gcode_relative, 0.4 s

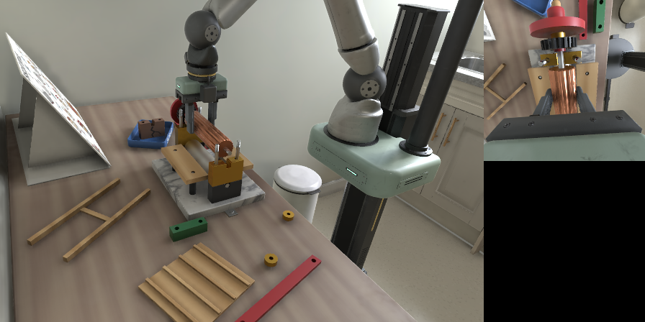R 514 -65 144, 0 0 -100, -100 1 0, 44. Base. Camera 851 637 506, -48 -72 -50, -86 51 8

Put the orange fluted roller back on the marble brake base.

G91 G1 X0.3 Y-0.2 Z-27.2 A0.0 B0.0 C0.0 S33.9
